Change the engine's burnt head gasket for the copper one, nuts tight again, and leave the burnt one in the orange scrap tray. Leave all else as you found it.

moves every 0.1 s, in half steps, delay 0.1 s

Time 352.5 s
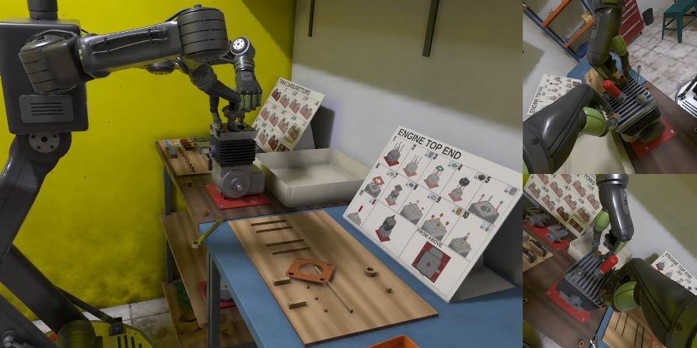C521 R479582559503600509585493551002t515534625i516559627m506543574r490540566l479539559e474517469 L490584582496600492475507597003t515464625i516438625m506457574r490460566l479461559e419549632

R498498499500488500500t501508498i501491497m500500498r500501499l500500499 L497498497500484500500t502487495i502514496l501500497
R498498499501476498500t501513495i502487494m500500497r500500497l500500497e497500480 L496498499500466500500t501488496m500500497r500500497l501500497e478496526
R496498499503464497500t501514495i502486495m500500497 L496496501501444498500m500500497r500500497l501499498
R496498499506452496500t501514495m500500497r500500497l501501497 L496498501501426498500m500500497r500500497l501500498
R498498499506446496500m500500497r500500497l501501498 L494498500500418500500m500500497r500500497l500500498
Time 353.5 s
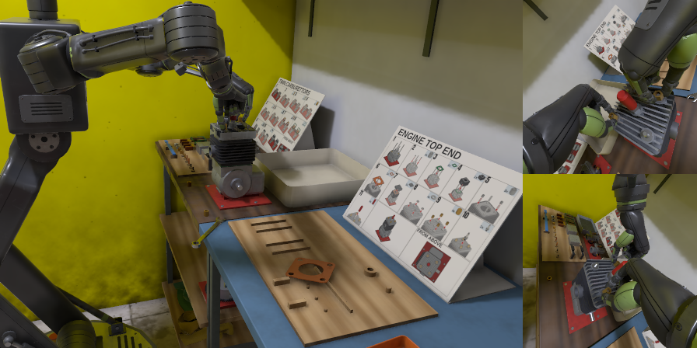C521 R479582559498599516526485595001t515535624i516558626m506544567r490540559l479540553e470515455 L490584582506600493402508518000t514463624i516440625m507456565r490459557l479460552e409555641

R500498500505458498500i502486495m500500497l500501498e509558486 L499498497500434500500m500499498r500499499l500499499
R500498500503456499500 L499498497500432500500
R498498499503458499500m500501498r500501499 L499498497500438500500
R498498499503474499500 L498498499502462501500i501510496r499499499
hold
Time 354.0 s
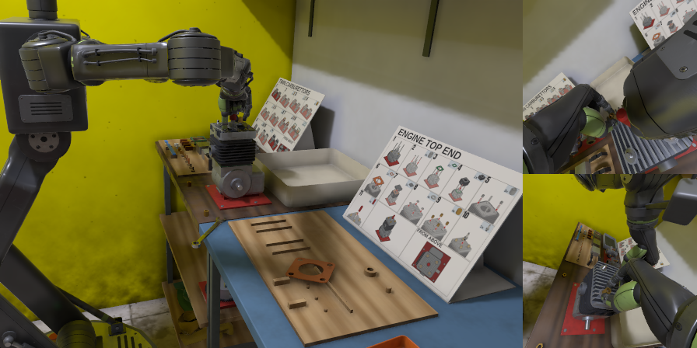C521 R479582559493598518492482598001t516535624i516558626m506545564r490541557l478541551e472528454 L490584581509600498407508465001t514464624i516441625m507455563r490458556l478459551e416556633

R497498501500498500500m500500499r499501499
Lt504488496
hold
Rt500509498i502490497r500501500 Lt503491497i501507498
R498498499500502500500t500503499i500497499r501500500 L500498500500502500500t500497499i500502499
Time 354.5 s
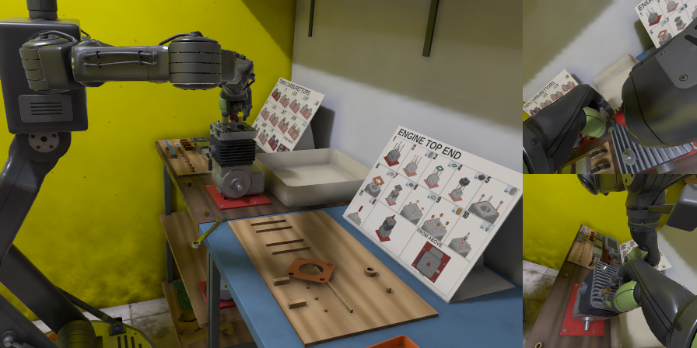C521 R479582559493598518492482598002t516535624i516558626m506545563r490542556l478541551e472529454 L490584581509600498407508465001t514464624i516441625m507455563r490458556l478459551e416556633

R496498499500508500500t500499500i500501500 L500498500500508500500t500501500i500499500
R496498499500522500500t500497500i499503500r500499500 L499498502500522500500t500502500i500497500
R497498501498536499500t500495500i499504500 L497498501500534500500
R496498501496542501500 L497498501500542500500i500499500
R494496500496544501500t500499500i500503500m500500502r500500501l500500501e495462509 L497498501500544500500i500501500
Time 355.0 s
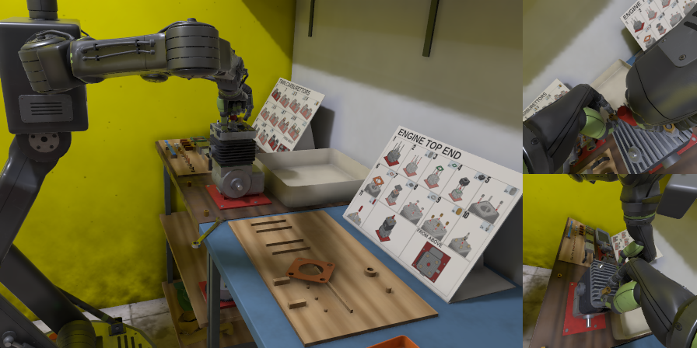C521 R479582559497598517515483597008t516530624i515562626m506545563r490541556l478541551e471519454 L490584581508600496401507488006t514467624i516438625m507455563r490458556l478459551e413556637

R494498500495544502500i500502499m500498504r500499504l500500503 L497498503498544499500
R497498501495546502500i500501499m500499507r500499503l500499503 L499498502498544499500
R499498502495552502500m500500504r500499506l501498505 L500500500500552500500e486472520
R497498503494568504500m500500502e510496542 L498500499501566503500e491454520
R497496503493580506500t499500500i500499500m500500502r500500504l500500503 L499496502500578500500e498466510
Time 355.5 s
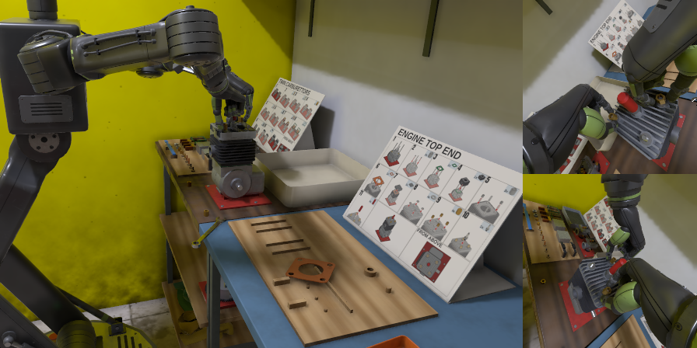C521 R479582559501599512560490579008t516531624i515564625m507544569r490540563l479539557e472517459 L490584581504600493407506537005t514467624i516439625m507455563r490458556l478459551e408551642

R497496503494584504500r500500502l500500502 L499496502498582499500i500501500
R497498501497584503500m500500502r500500502l500500502 L500498500500584500500
R496498501497586501500m500500502r500500502e505488591 L499498497500586500500
R496498499498594499500m500500502 L499498497500594500500
R496498499498598499500m500500502e492498608 L499498497500600500500
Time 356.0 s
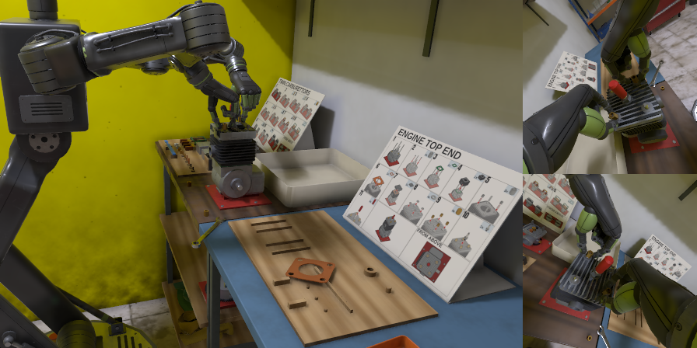C521 R479582559506600507599493509008t515531624i515564625m507543572r490540566l478539559e474515483 L491584582497600492463506593005t514467624i516438625m507455563r490458556l478459551e417550634

R496500501499588502500m500500502 L499496497500590500500i500502499
R496498501499572502500 L497496497501570498500i500503499
R494498498498542499500 L496496499501540498500i500504499
R494498498498514499500 L496498499502514501500
hold
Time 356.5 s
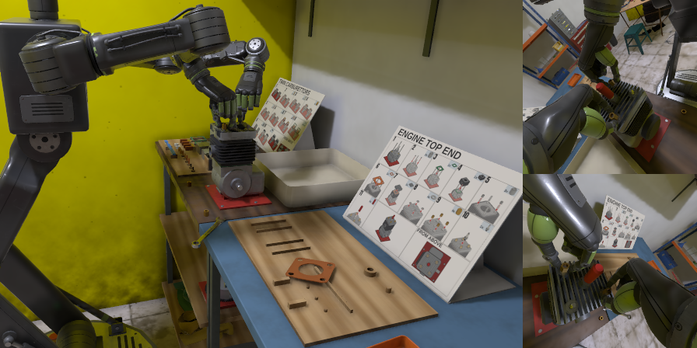C521 R479582559509600502590493458008t515531624i515563625m507543573r490540566l478539559e472517498 L490584581493600494515507599005t514467624i515439625m507455563r490458556l478459551e428546619

hold
L497498501
hold
L497498501i500503499
L497498503
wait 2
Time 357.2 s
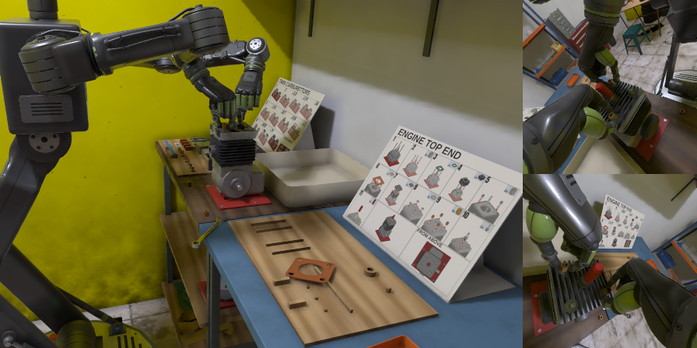C521 R479582559508600502590493458008t515531624i515563625m507543573r490540566l478539559e472517498 L490584582493600495515506599005t514467624i515438625m507455563r490458556l478459551e428546619

hold
R498498499500506500500t500505500i500495500 L498498499500512500500t501496500i500499500m499501512r500502510l501502508
R498498499500512500500 L498498499500522500500i500498500
Rt500505500i500495500 L498498499501516498500t501496500
R498498499500500500500t500505500i500499500 L496498499501502498500t500497500i499499500
R498498499500486500500t501504499i501496499 L494498498500486500500t500497500i500499500
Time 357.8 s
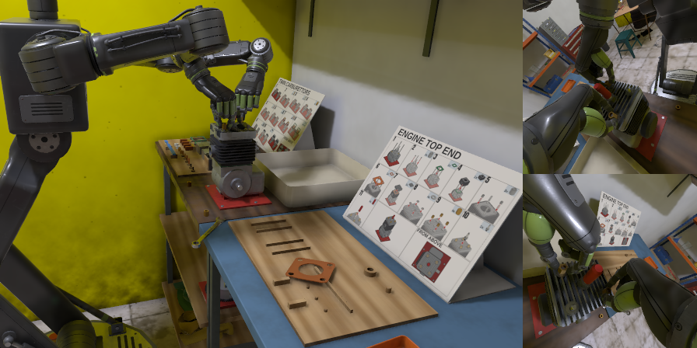C521 R479582559508600502588493453002t515534625i515560626m507543574r490540566l478539559e472517499 L491584582493600495525506597002t515463624i515436625m506457574r490460566l479461559e430544616

R499498497500470500500t501508497i501491497m500500498r500500498l501500499 L496498499500468500500t500500501
R499500497502446501500t501512495i502486495m500500497r500500497l501500497e507486451 L496498499500444500500t501496499i501504499m500500499r500500499e460518564
R499500497502426501500m500500497 L494498498500424500500t501492497i501509498m500500497r500500497l500500498
R499498497501420498500t501513496m500500497r500500497l501500497 L494498500498416499500t501488495i501512497
R499498497501418498500i502487496m500500497r500500497 L494498498498414499500t502489496m500500497r500500497l501500497
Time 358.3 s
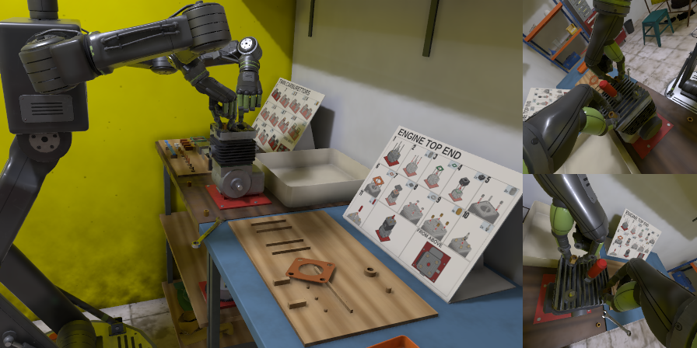C521 R479582559506600505600494498000t515536624i516559625m507543571r490540563l479539557e474515484 L490584582496600494478505597000t514461624i516437625m506457572r490460564l479461558e418549633

R501498498500418500500m500500497l500500498e501504409 L496496499498414499500t502489496i501511497m500500497r500500497
R501498498502420501500m500500497r500500497l500500498 L497496497498416499500m500500497l501499498
R499498497503430499500 L497496497498426499500m500500497r500500497l500500498
R499498497503446497500t502513496m500500497r500501497l500501498e494508447 L497496497498442499500m500500497l500500498
R500498500503468497500 L499496497498468499500m500500497r500499497l500500498
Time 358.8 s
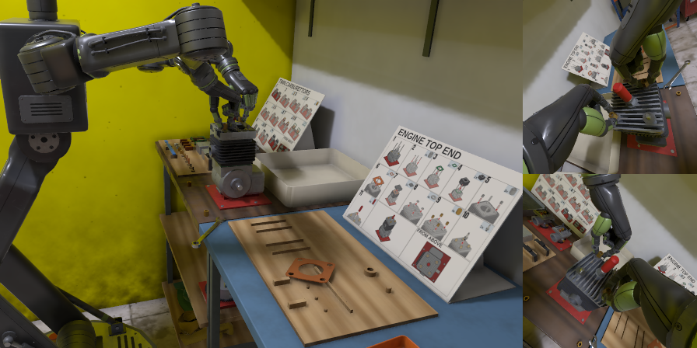C521 R479582559502600509577492564000t515536624i516559626m507543567r491540559l479539554e473517464 L490584582503600492418507556000t514462624i515438625m506456568r490460560l479460555e408548643

hold
R498498499m500501498r499501499l500501499 L498498499500498500500t503487495m500500497r500499498l500499498
hold
hold
R498498499500502500500t501510497i502491497r500501499 Lt502490497i501507498m500499499r500499499
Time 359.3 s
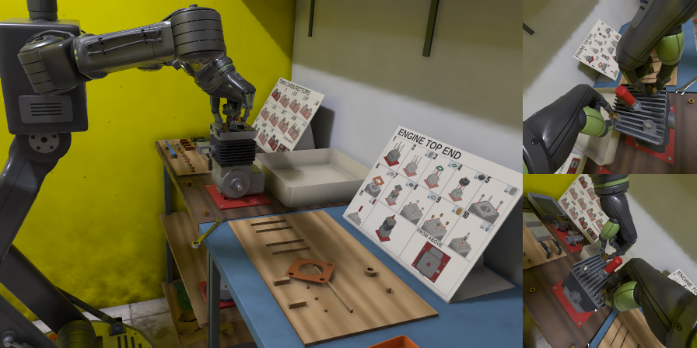C521 R479582559502599511570491570001t515535624i516558626m507545563r490541557l478541552e473517462 L490584582504600492413507549000t514462624i515439625m506456564r490459557l478459552e407548643

R498498499500504500500t500503499i500497499r501500500 L498496499502504501500t500497499i500502499m500499500r500499500
R498498499499516502500t500499500i500501500m500500501 L500496500500516500500t500501500i500499500m500500501r500500501e508494495
R498498499497532503500t500497500i499503500r500499500 L501498498500532500500t500502500i500498500r500501501
R497498501497554501500t500496500i499504500 L500498500500554500500
R497498501500572500500e505492579 L498500499500572500500i500499500
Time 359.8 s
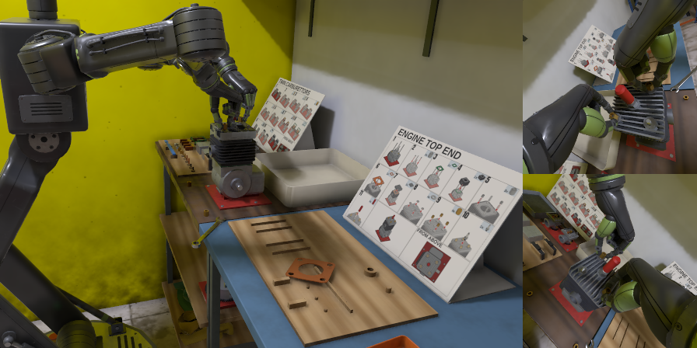C521 R479582559502600509582493556005t515533624i515560626m507545564r490541557l478541552e474516469 L490584582502600492423507564003t514465624i515437625m506456564r490459558l478459552e409548642

R496498501500584500500i500502500m500499502r500500502l500499502 L500498500500584500500i500503500
R496498499500588500500m499501503l501498503e496494599 L501498498500588500500i500503500
R496498499500578500500m499499506r500500505l500498505 L499498497500578500500
R496498499498564499500m500500504l500500504 L497496497501564498500
R496498499497540501500m500501504l500500502 L497496497503540499500i501503499
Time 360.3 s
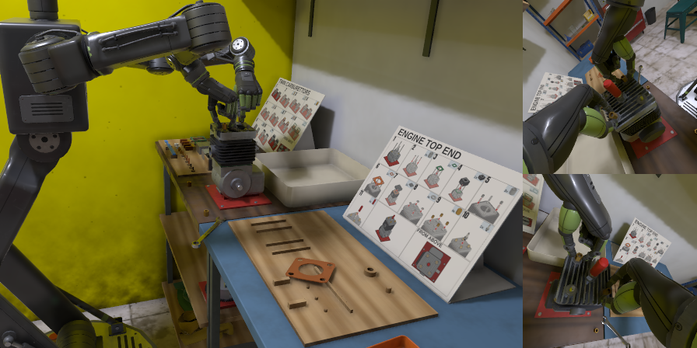C521 R479582559507600506599493486008t515530624i515563626m506544569r490541561l478539556e473516491 L491584582495600492486507599003t514465624i515437625m506456564r490459558l478459552e423548628

Rm500500502r500500502l500500502
Rm500500502r500500502l501499502 Li500503499
Rm500500502l500500502 L497498501500500500500i500503499
Rm500500502r500500502
Rl500500501 Li500504499
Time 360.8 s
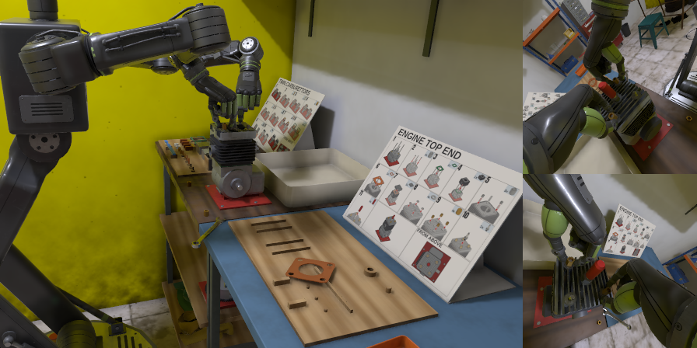C521 R479582559507600504596494474009t515530624i515563626m506544572r490541564l478539559e473516493 L490584582494600493498507600003t514465624i515438625m506456564r490459558l478459552e424547625

Rr500500502
Rm500499501
hold
R498498499500502500500m500500501 L498498499501510498500i500505499
R498498499500506500500 L498498499500524500500
R498498499500506500500 L498498499500536500500
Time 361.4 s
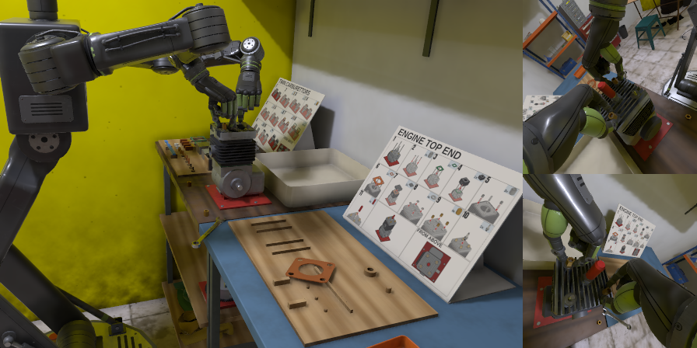C521 R479582559508600503596494472008t515530624i515563626m506544574r490541566l478539560e473516494 L490584582494600494507507600003t514465624i515438625m506456564r490459558l478459552e426546623

R498498499500508500500 L498498499502544501500
L498498499502532501500i501505499
Li501506499
hold
hold
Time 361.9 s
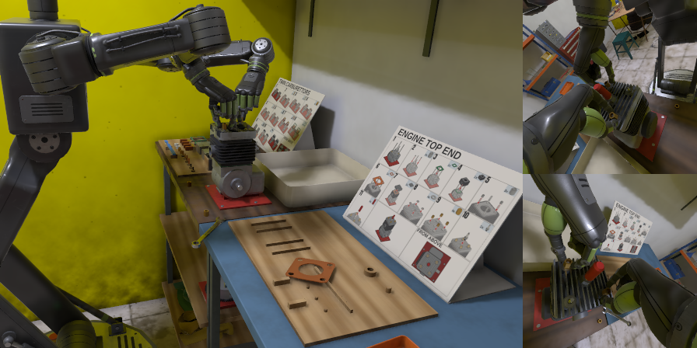C521 R479582559507600503595494469008t515530624i515563626m506544575r490541566l478539560e473517495 L491584582492600496528506596002t514465624i516439625m506456564r490459558l478459552e432543614

hold
hold
Rt500505500i500494500 Lt501496501i500502500m500500510r500501508l501502508
Lt501496500i500501500
Rt500505500i501494500 Lt501498500i499500500
Rt500501500i500497500 Lt501497498i501507498m500500502l500500501
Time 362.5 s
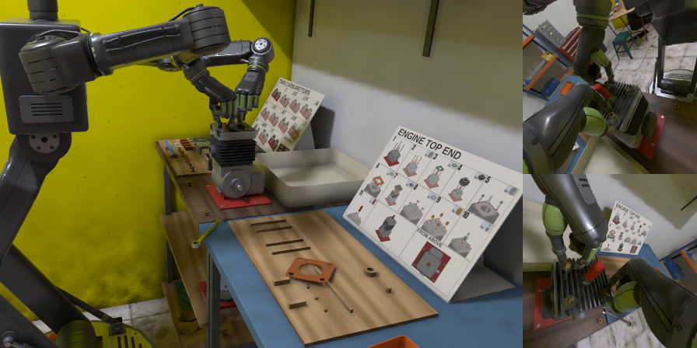C521 R479582559508600503595494469003t515534625i515559626m506544575r490541566l478539560e473517495 L491584582492600496528506596001t515463625i515438626m506456573r490460565l479461559e432543614

Rt501505498i501493497m500500499r500500499 Lt501493497i502512496m500500497r500499498l500499498
Rt501510497i502488496m500500497r500500497l501501498 Lt501489496i503516495r500500497l501500497
Rt502513495i503486494 Lm500500497r500500497l501500497
Rt501513496m500500497r500500497l501501497 Li502514496m500500497r500500497l501500497
Rm500500497r500500497 Li502513496m500500497r500500497
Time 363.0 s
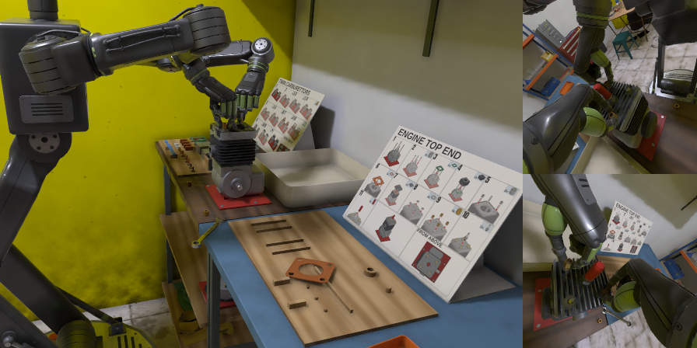C521 R479582559507600503595494469001t515535624i516558625m507544572r490541564l479540558e473517495 L491584582492600496528506596000t515462624i516439625m506456571r490460563l479461556e432543614

Rm500500497l500500498 Lm500500497r500500497l500500498
R496498499501498498500m500500497r500500497l500500498 L496498501500496500500m500500497r500500497l500500498
R496498499501488498500 L496498501500486500500
R498498499500476500500m500500497r500500497l500501498 L494498500500470500500m500500497r500499498l500499498e477512540
R498496499500464500500 L493498502501452498500
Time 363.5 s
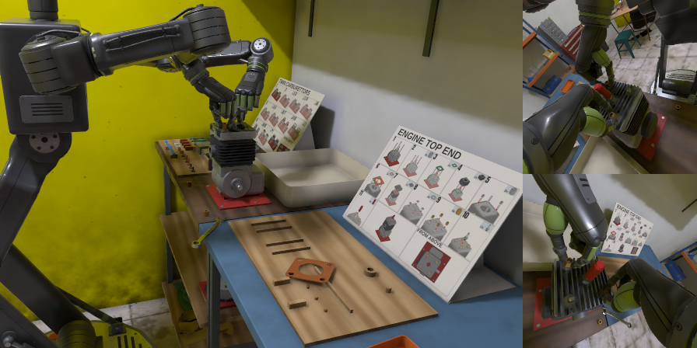C521 R479582559508600504597493475001t515535624i517558625m507544568r491541560l479540554e473516492 L491584582493600495520506598000t514462624i516439626m506456566r491460559l479461553e429545619

R498496499500456500500t502513496i501487496m500500497r499501497l500501498e503488456 L495498502499440497500i501513495m500500497r499499498
R498496499500452500500 L496498501498436499500
R498496499500450500500m500501497l500501498 L496496501498436499500t503489497m500499498r499499499l500499499e454510556
R498496499500450500500 L496496501498434499500
R498496499502450501500t501512496i502486495r500502499 L496496501500434500500
